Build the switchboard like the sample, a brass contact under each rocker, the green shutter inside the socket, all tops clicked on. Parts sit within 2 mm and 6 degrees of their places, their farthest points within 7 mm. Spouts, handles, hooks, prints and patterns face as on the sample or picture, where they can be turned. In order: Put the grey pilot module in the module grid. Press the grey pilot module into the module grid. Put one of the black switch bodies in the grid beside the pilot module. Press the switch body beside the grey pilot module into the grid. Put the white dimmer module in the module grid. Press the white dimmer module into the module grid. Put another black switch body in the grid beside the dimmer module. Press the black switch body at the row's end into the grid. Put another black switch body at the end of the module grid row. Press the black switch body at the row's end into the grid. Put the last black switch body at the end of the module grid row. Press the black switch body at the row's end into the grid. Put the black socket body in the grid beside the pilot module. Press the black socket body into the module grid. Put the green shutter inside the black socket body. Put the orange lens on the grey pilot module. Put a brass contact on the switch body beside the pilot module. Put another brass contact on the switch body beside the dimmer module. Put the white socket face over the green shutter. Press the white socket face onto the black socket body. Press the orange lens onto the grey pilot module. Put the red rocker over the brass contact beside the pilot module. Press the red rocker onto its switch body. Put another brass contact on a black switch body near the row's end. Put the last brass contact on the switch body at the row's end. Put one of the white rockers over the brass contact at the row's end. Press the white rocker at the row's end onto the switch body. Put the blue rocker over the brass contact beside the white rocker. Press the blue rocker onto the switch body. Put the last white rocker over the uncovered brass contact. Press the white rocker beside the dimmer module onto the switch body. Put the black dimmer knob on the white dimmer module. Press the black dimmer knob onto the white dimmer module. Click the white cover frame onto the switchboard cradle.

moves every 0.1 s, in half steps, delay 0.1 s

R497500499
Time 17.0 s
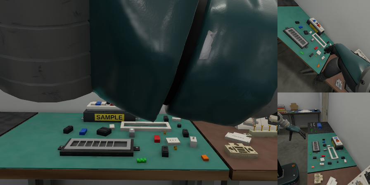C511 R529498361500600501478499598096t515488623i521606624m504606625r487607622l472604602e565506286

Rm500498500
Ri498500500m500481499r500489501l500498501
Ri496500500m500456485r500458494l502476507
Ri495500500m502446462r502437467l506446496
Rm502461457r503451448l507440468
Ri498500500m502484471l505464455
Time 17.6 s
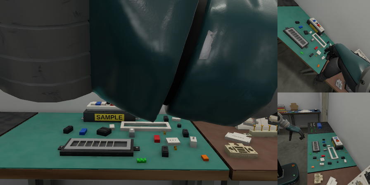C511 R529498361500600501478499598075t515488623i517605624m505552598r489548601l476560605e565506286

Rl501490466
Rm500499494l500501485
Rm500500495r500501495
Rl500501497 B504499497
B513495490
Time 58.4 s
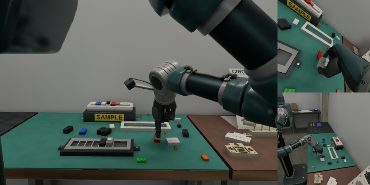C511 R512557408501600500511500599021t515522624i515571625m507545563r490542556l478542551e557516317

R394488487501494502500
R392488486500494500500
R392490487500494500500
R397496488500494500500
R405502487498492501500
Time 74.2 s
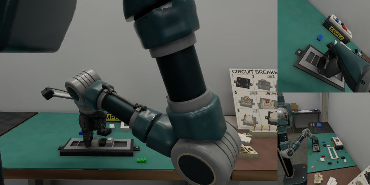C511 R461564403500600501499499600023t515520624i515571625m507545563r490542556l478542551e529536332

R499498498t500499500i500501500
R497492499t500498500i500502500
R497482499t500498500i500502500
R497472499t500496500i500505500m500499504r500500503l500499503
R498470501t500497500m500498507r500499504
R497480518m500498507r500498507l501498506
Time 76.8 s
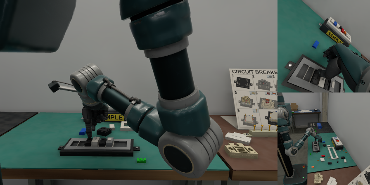C511 R460562414499600500500500600029t514516623i515578625m506543574r490540566l478539560e524537341

hold
R501530496
R501520496
R501506496t503497502
R501492496
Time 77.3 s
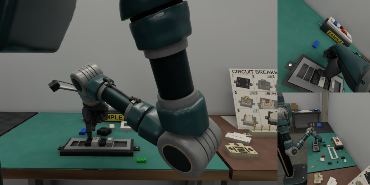C511 R460562414500600498500502600028t514517624i515578625m506543574r490540566l478539560e524537342

R501482496t502495501i500502500e509494503
R513472500t500498500
R528470503502502499500t499500499
R549476509
R568484513500502500500t499501499
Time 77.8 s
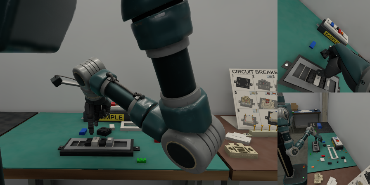C511 R465556415500600500501500600033t516513625i515580625m506543574r490540566l478539560e529535342

R586494518500504500500
R597502518500504500500
R604506520500504500500
R604508520
R602506521502504499500e570448475
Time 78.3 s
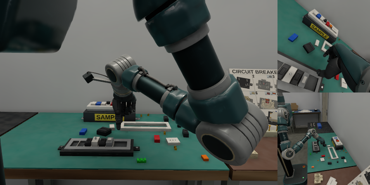C511 R491556420500600500504500600032t515514624i515580625m506543574r490540566l478539560e547525336

R602506521
R604506520500504500500
R604506520500504500500
R602506521500504500500
R602506521
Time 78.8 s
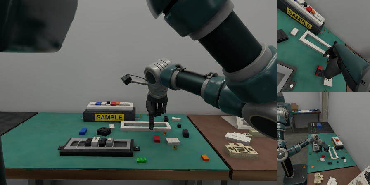C511 R519557426500600500507500600032t515514624i515580625m506543574r490540566l478539560e562511330

R599506519500504500500
R592506518501504497500
R577508514501504497500
R559508512500504500500
R538510506
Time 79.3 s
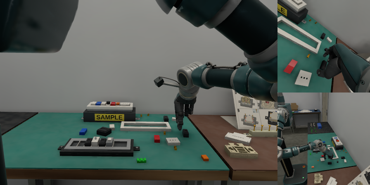C511 R544560431500600500510500599032t515514624i515580625m506543574r490540566l478539560e568502329

R520510504502502499500
R508506499
hold
hold
R497500499
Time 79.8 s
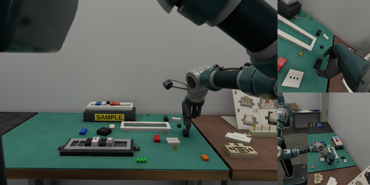C511 R548561432500600500511500599032t515514624i515580625m506543574r490540566l478539560e568502328

hold
R497506499
R496512499
R496516499
R495518497
R497518497
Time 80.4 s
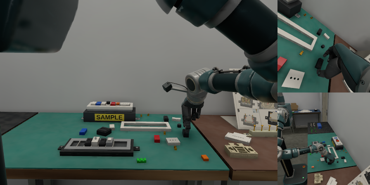C511 R548564432500600500511500599032t515514624i515580625m506543574r490540566l478539560e567504328

R497518499
R497516499
R497512499
R499506498
hold
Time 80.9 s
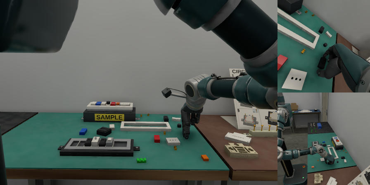C511 R548569432500600500511500599032t515514624i515579625m506543574r490540566l478539560e565506328

hold
R499494498i501500500
R499488496t500503500i501497500
Rt499505500i500495500
R497494499t500505500
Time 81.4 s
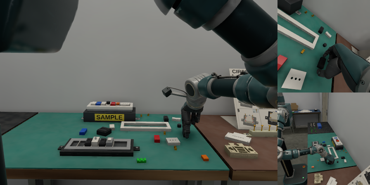C511 R548567432500600500511500599028t515516624i515577625m506543574r490540566l478539560e566505328

Rt500504500i500496500
R497498499t500504500i500496500
Rt500504500i500496500
Rt500504500i500496500
Rt500505499i500495499m500500499
Rt501511498i501489498m500500497r500500497l501500498
Rt501516496i502484496m500500497
